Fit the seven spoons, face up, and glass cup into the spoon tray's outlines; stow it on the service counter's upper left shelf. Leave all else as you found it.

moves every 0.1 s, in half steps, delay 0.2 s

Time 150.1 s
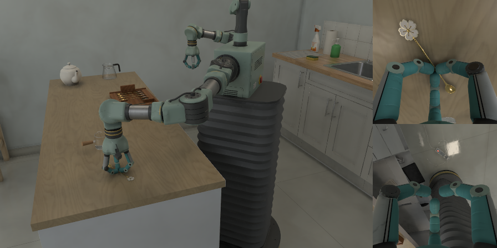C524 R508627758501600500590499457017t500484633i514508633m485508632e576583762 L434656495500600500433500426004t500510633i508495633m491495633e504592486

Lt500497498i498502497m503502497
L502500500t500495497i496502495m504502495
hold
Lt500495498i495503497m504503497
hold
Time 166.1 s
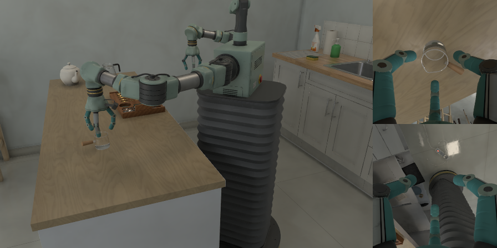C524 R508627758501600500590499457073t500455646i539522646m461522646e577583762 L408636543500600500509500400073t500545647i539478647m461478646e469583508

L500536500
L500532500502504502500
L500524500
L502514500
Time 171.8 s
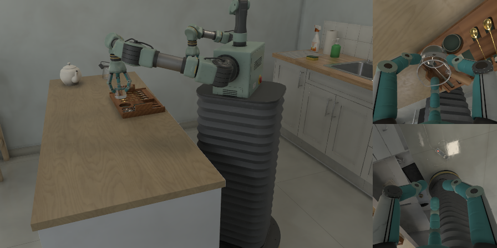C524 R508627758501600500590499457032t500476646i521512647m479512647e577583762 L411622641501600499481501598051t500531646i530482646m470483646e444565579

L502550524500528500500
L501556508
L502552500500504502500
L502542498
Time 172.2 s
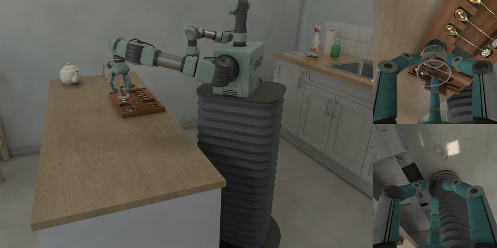C524 R508627758501600500590499457032t500476646i521512647m479512647e577583762 L412628652501600499515501599051t500531646i530482646m470483646e445568590

L502524498
hold
hold
hold
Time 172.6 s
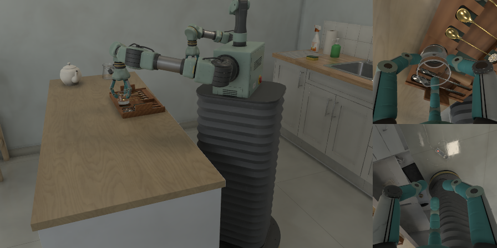C524 R508627758501600500590499457032t500476646i521512647m479512647e577583762 L412636653500600499517501598051t500531646i530482646m470483646e444572590

hold
Li484510494m518509494
R501496496 L503498493
R501496494
L503498493
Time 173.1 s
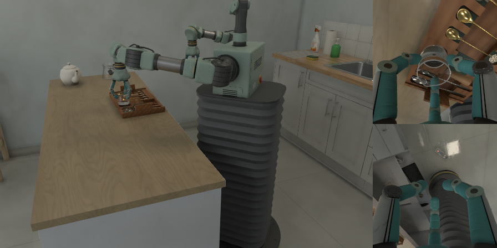C524 R508627758501600500590499457032t500476646i521512647m479512647e577583762 L412636653500600499517501599051t500531646i530483646m470483646e444573590

hold
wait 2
L503500495
L507502495
L509506494
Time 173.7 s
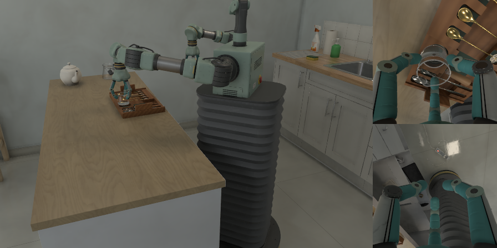C524 R508627758501600500590499457032t500476646i521512647m479512647e577583762 L412636652500600499517501599051t500531646i530483646m471483646e444573589

L511508496
L509514496
L507516497
L506520497
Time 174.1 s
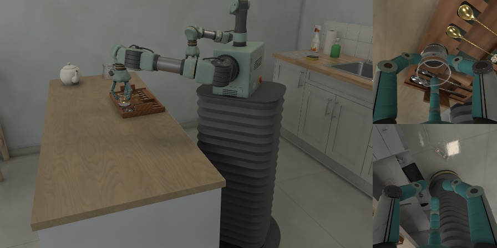C524 R508627758501600500590499457032t500476646i521512647m479512647e577583762 L413638652500600499517501599051t500531646i530483646m471483646e444573589

L504518497
L502516498
L501514496
L501510496
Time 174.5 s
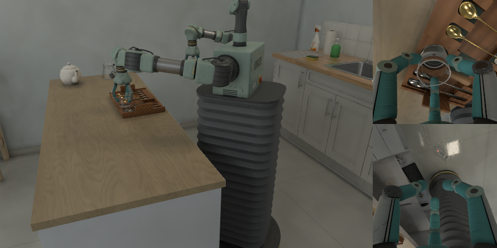C524 R508627758501600500590499457032t500476646i521512647m479512647e577583762 L413641652500600499517501599051t500531646i530483646m471483646e444575588

hold
hold
hold
L504498497t500488496i482509494m517510493
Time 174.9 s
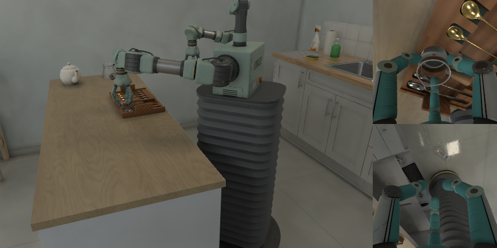C524 R508627758501600500590499457032t500476646i521512647m479512647e577583762 L413643652500600499517501599051t500531646i530483646m471483646e443577588

hold
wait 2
R482498503501514506500 Lt500494498i491505497m509505497
R461500511502532512500 Lt500499500i499500500m501500500
R431502525500556522500 Lt500501500i501499500m499499500
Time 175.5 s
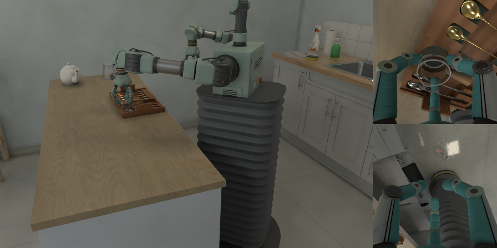C524 R508627758501600500590499457032t500476646i521512647m479512647e577583762 L413643652500600499517501599051t500531646i530482646m470483646e443577588

R409502533499574529500 L502496498t500503500i502499500m498499500
R396504540494586534500 L501488496t500504500i503498500m497498500
R390504541492590536500 L501476496t500509500i507496500m493496500
R388506543487590537500 L501460496t500510500i507496500m493496500
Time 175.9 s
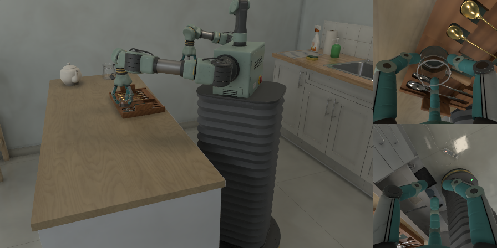C524 R499628762491600501577507436032t500476646i521512647m479512647e573586762 L413643652500600499517501599055t500534647i532481646m468482646e443577588

R388504541483590540500 L502448498500498500500t500495500i496503500m504502500
R390504541479590541500 L504440501500492500500t500488500i490506500m510506500
R392504541477586539500 L509442506500480502500t500488500i490506500
R407504534476574535500 L519458517503452507500t500490500i490506500m510506500
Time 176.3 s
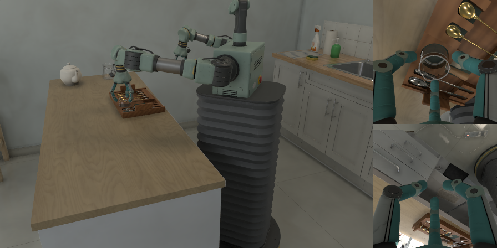C524 R480629769473596504534514407032t500476646i521512647m479512647e564592761 L413638652500600499517501599068t500541647i537478646m463479646e444574588

R426504526479558528500 L530474529504424511500t500495500i496503500m504502500
R456502514487536519500 L538488538507402515500t500496500i496503500m504502500e501514516
L541494543511392516500t500499500i499501500m501500500
R496496501 L543498545513386516500t500496498i494503498m506503498
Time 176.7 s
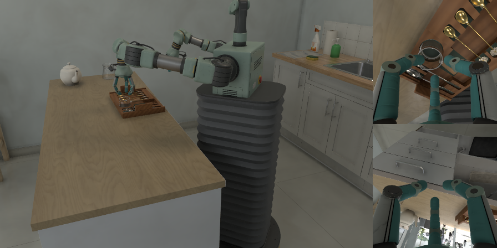C524 R463630776457590507490503401033t500476646i521512647m479512647e555599758 L415631654497600500496500600040t500526647i525486647m475486647e445569589

L543498545517384517500t500499500i497501500m502502500
L543498545519384515500t500497499i496502499m504503499
L543498545521386516500t500493498i492505497m508505497
L541498545525386514500t500501501i501500501m500500501
